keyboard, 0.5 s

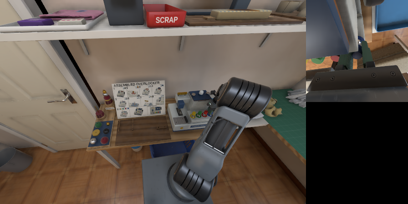R 420 577 448, 1 100 0, 99 -1 11, 23. Base. Camera 748, 0 73 68, 100 0 0

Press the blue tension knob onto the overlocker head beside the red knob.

> s1 z15
